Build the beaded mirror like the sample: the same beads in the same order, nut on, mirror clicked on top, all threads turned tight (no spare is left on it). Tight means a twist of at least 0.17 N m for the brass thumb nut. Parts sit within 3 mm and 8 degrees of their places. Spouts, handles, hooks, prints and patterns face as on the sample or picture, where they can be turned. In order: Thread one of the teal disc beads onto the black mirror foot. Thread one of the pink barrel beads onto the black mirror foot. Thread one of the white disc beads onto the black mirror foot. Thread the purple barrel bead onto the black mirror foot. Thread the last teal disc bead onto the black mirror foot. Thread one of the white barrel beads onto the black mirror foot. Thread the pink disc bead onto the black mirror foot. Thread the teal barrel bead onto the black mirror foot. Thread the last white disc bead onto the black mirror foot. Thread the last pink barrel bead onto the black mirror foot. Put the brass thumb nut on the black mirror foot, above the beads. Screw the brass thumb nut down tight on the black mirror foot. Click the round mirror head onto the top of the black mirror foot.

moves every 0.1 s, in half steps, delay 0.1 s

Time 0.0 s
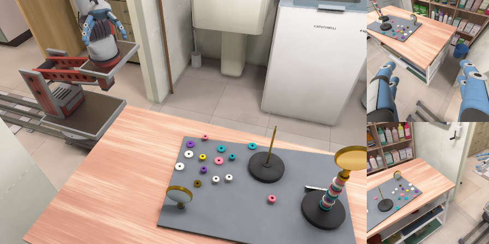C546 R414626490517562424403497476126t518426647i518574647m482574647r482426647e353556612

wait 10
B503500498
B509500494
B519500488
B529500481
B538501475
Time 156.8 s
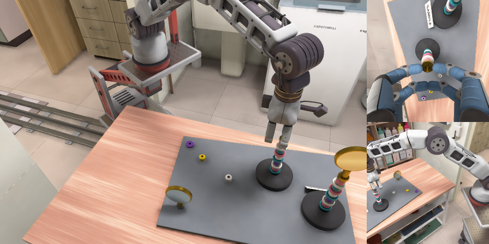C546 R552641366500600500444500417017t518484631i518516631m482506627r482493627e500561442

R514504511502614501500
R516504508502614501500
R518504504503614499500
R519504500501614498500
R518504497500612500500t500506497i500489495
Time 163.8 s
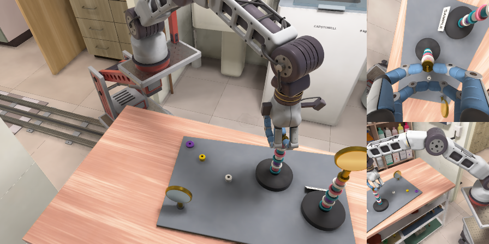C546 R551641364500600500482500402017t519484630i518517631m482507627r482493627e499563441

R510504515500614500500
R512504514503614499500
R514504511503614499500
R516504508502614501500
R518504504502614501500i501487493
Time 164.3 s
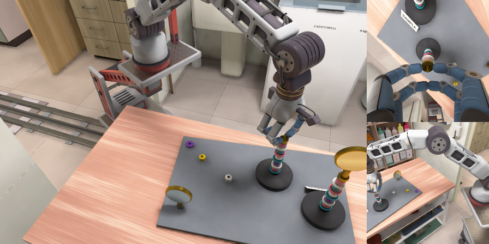C546 R554641368500600500406500465017t519484631i518517631m482507627r482493627e501561443

R519504500502614501500
R518504497502614501500
R516504493500606500500t500504498i501492497r500501500
R511504493500588500500t500501500i500499500m500499500r500501500
R509504494501562498500t500499500i500501500m500501500r500499500
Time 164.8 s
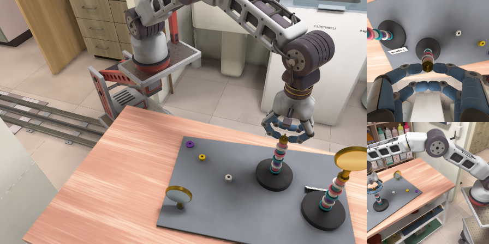C546 R558641367500600500417500556017t519483631i518517631m482507627r482493627e503565442

R504504498503530499500
Rt500498500i500502501m500502500r500498500
R500502500500500500500t500498500i500502500
Rt500495500i500505500m500505500r500496500
R500500500500500500500t500491502i500508500m500512502r500488502
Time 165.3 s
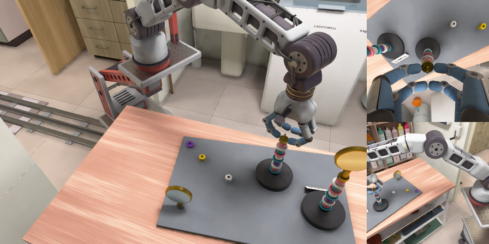C546 R559642367500600500425500567023t519480630i518520631m482509627r482491627e503566442

Rt500495500i500506500m500512503r500488503
R500500500500498500500t500499500i500502500m500509503r500490503
R497500501500478500500i500499500m500505502
R493500503500450500500r500497501
R490500505500422500500t500501500
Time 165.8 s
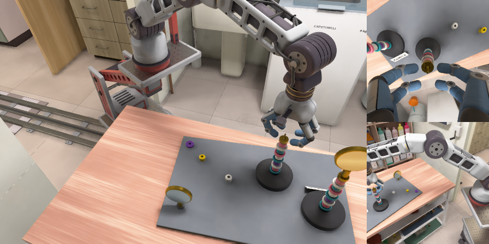C546 R558642367500600500415500553031t519476631i518524631m482522631r482478630e503565442

R485500505498400499500i500499500m500501500
R482500503498390499500
R481500500497386501500
R483500497499386502500
R484500492500386500500
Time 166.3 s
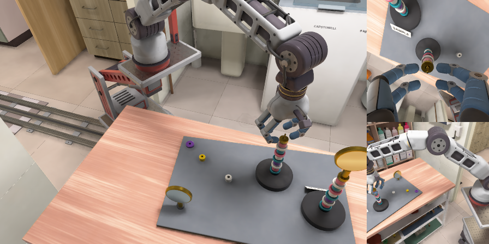C546 R554642367500600500408500460030t519477631i518523631m482523631r482477631e501562443

R486500489500386500500
R489500487498386499500
R493500484498386499500
R494500482499386502500
R497500482499386502500
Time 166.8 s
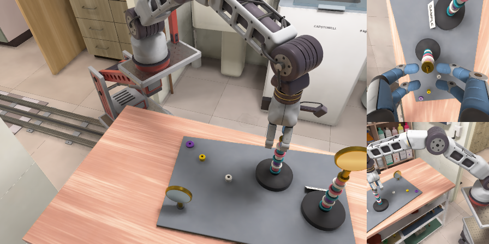C546 R551642364500600500487500401030t519477631i518523631m482523631r482477631e500563441

R501500482500388500500
R505500484500388500500
R508500486498386499500
R513500487498386499500
R513502489500386500500
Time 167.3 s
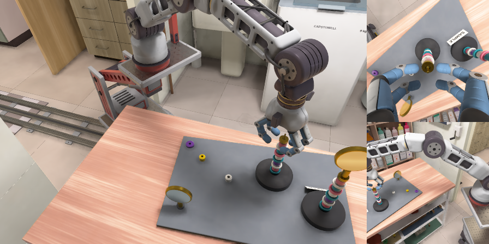C546 R553642360500600500578500438030t519477631i518523631m482523631r482477631e501569438

R516502493499386502500
R516500496497386501500
R519500500498386499500
R518500504500386500500
R516500508500386500500
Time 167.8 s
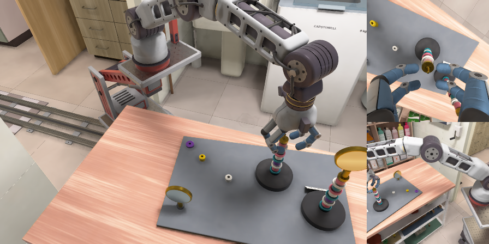C546 R557642359500600500593500536030t519477631i518523631m482523631r482477631e504574436

R515500509498386499500
R512500512498388499500
R510500515499388502500
R506500518499386502500
R503500518498386499500t500501500i500499500m500499500r500501500
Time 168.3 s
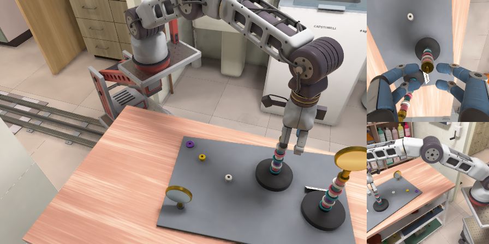C546 R560642362499600500518500598030t519477631i518523631m482523631r482477631e505572438

R501500514498402499500t500505500i500495500m500495500r500505500
R498498511500422500500i500495500
R499500506500452500500t500504500i500495500m500495500r500505500
R498498503500480500500t500503500i500495500m500495500r500505500
Ri500498500m500495500r500505500
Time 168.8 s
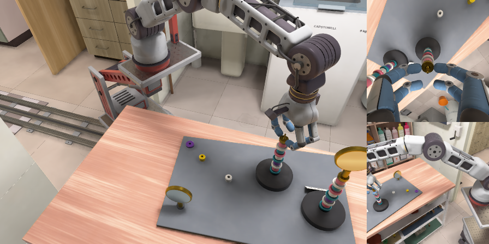C546 R560642365500600500460500592019t519482631i518518631m482517631r482483631e504568440

Rt500498500i500500499m500495500r500505500
R500502500500502500500m500495500r500505500
R502502497500522500500m500495500r500505500
R502500492500548500500m500495500r500505500
R501500487500578500500m500495500r500505500
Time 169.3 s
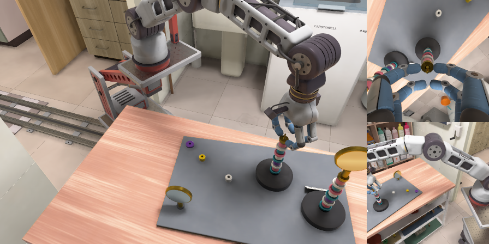C546 R560642364500600500475500597021t519480631i518518630m482509631r482491631e505569440

R500500484500600500500m500495500r500505500
R496502484503610499500t500508497i500491496m500492495r500508495
R493502484503612499500t500506498i500494498m500496497r500504497
R490500485500612500500t500506499i500494499m500496497r500504497
R487504487500612500500i500494498
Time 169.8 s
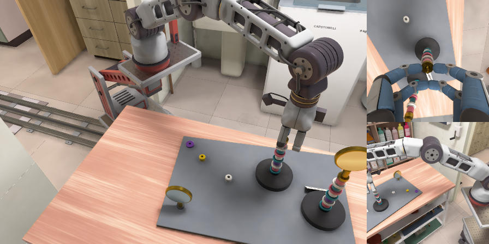C546 R559642360500600500565500576017t519483630i518517630m482506630r482494630e505574437

R485504491500612500500
R484506492502612501500i500493497
R483508497503612499500
R483510501501612498500
R484508504500612500500
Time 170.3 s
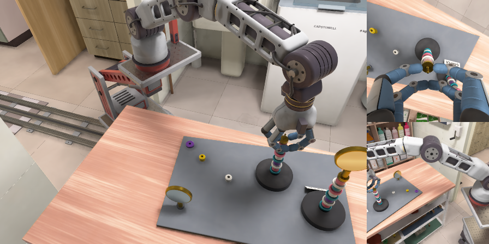C546 R555642359500600500599500484017t519484631i518517630m482506630r482494630e502572436

R484508507502610501500
R486508508502598501500
R490508508500580500500
R493508508500562500500
R496508507500552500500
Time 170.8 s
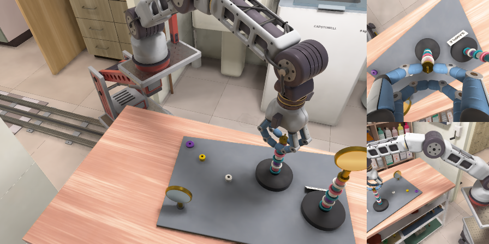C546 R552642361500600500557500418017t519484631i518517630m482506630r482494630e500567438

R496508507501546503500
R496508507501544503500
R497508505500534500500
R498508503500524500500
R499508502499516502500
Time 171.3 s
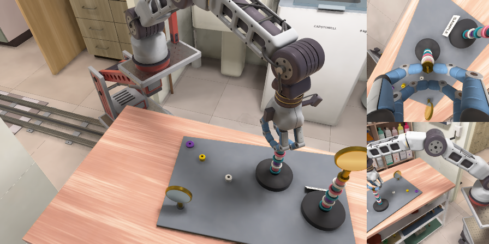C546 R551642362501600500526500403017t519483631i518517630m482506630r482494630e500565440

R499508502501514503500
R499508502502514501500
R499508502500514500500
R499508502499514502500
R499508502499514502500
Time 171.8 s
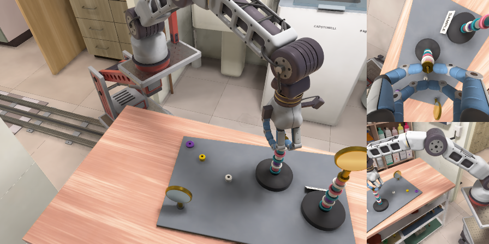C546 R551642363500600500513500401017t519483631i518517630m482506630r482494630e500564440

R499508502502514501500
R499508502502514501500
R499508502500516500500
R499508502499516502500
R499506502501514503500
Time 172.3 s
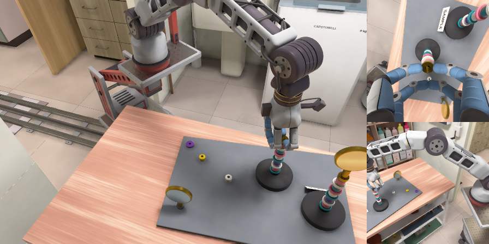C546 R551642363500600500499500400017t519483631i518517630m482506630r482494630e499564440

R499508502502514501500
R499508502500514500500
R499508502499514502500
R501506503501514503500
R501500498500496500500
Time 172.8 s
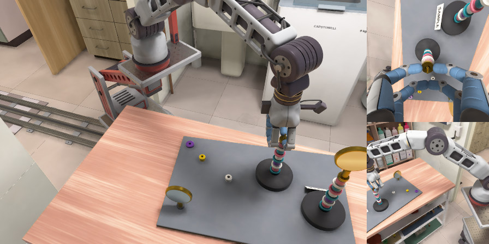C546 R551642364500600500486500401017t519483631i518517630m482506630r482494630e499563441

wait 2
R500502500
hold
R500502500500502500500
R499504502500512500500
R500504504500522500500
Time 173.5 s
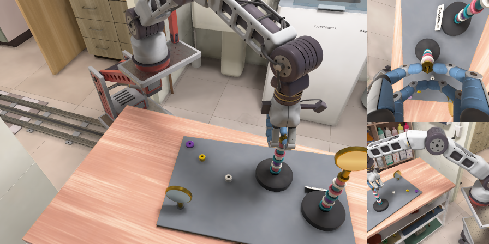C546 R551642364501600500488500401017t519483631i518517630m482506630r482494630e499563441

R500504504502528501500
R501506505502534501500
R501506505502536501500
R501508505500536500500
R501508505500536500500
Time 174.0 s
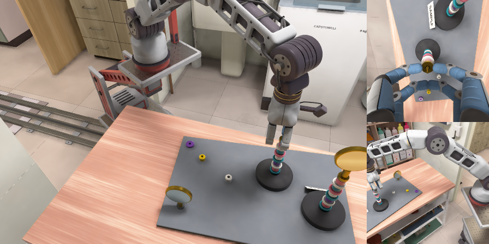C546 R551642365501600500461500408017t519483631i518517630m482506630r482494630e499562442

R501508505502534501500
R501508505502528501500
R500508504502520501500
R499508502502510501500
R499508502502504501500
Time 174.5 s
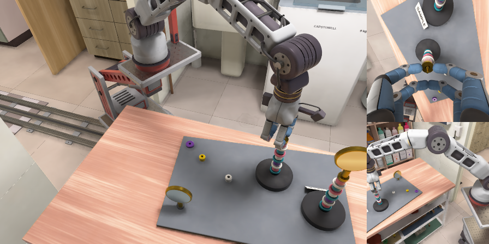C546 R552642366501600500441500420017t519483631i518517630m482506630r482494630e499561442

hold
hold
R499508502502508501500
R501508503502518501500
R502508504502528501500
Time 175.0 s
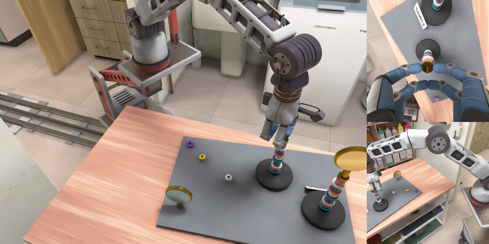C546 R552642366501600500437501422017t519483631i518517630m482506630r482494630e499561442

R504508505502534501500
R504508505502536501500
R504508505502536501500
R504510505502536501500
R504510505502536501500
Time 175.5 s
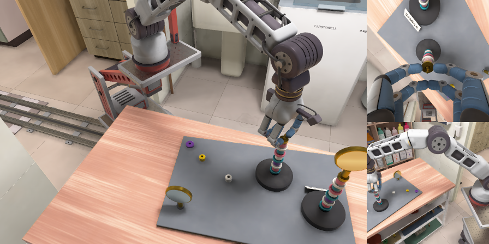C546 R553642367501600499417501444018t519483631i518517630m482506630r482494630e500561443

R502510504503532502500
R502510504503524502500
R502510501502514501500
hold
hold
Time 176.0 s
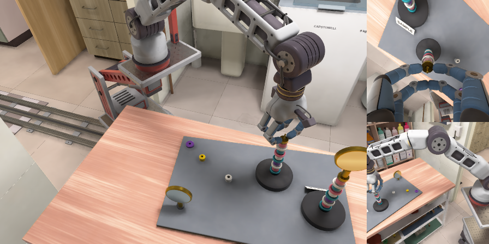C546 R554642367501600499407501463017t519483630i518517630m482506630r482494630e500561443

R499510502502508501500
R502510501502518501500
R503510502502528501500
R505510503502534501500
R505510503503536502500
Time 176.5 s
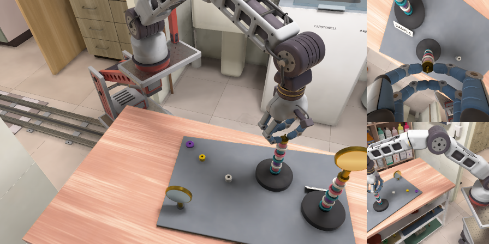C546 R555642367501600499403501477017t519483630i518517630m482506630r482494630e501561444

R504508500504536500500
R504510500503536499500
R504510500502536501500
R504510500502532501500
R503510499502524501500
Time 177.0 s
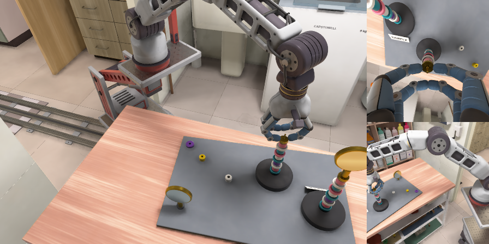C546 R556642368501600499400501508018t519483631i518517630m482506630r482494630e501562443

R502510501503514499500
hold
R499510502502502501500
hold
hold
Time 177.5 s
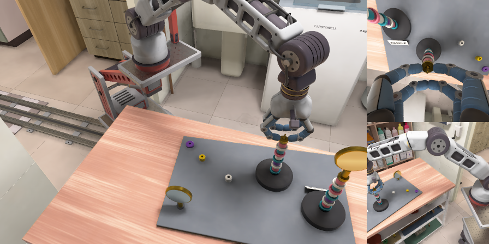C546 R556642368501600499401501517017t519483630i518517630m482506630r482494630e502562443

R500510500503508499500
R503510499503518499500
R503510499502528501500
R504510500502534501500
R505510499503536499500
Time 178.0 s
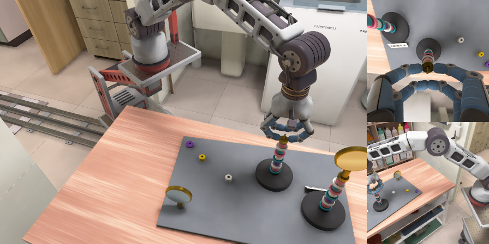C546 R557642367501600499405501531017t519483630i518517630m482506630r482494630e502563443

R504510498503536499500
R504510498503536499500
R504510498503536499500
R503510499503532499500
R504510500502524501500
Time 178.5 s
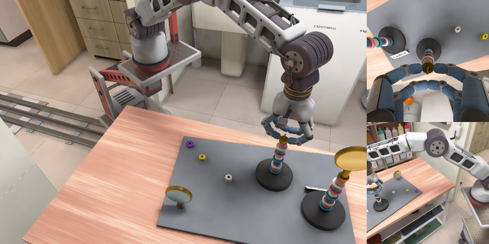C546 R558642366501600499420501559018t519483631i518517630m482506630r482494630e503564442

R503510502502514501500
hold
hold
R499508502503498499500t500503499i500495499m500497498r500503498
R499508502503496499500t500501500i500498500m500499500r500501500
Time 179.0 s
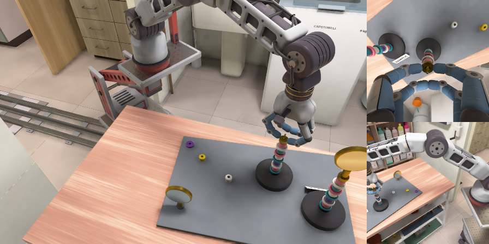C546 R558642366501600499425501566017t519483631i518517630m482506630r482494630e503565442

R499506502502494501500t500499500i500501500m500501500r500499500
R501504503502492501500
R501502503500492500500t500499500i500502500
R499500502501494498500t500498500m500501499r500499499
Rt500496500i500504500m500503500r500497500
